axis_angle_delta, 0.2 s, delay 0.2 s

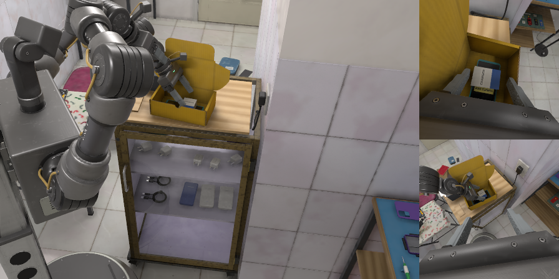R 388 -33 1358, 59 24 -78, 47 -88 9, 78. L 579 111 1066, 43 -44 -79, -71 -70 0, 82. Base. Camera -20 -1013 1970, 40 63 -66, 86 -50 5

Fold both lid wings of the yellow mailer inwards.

right position: 8.7 1.2 -5.3; rotation: 0.01 0.14 0.99 15.4; gripper: 7.4
left position: -5.1 0.6 5.4; rotation: 0.68 0.71 0.19 3.7; gripper: 5.0
base: 0.0 0.0 0.0
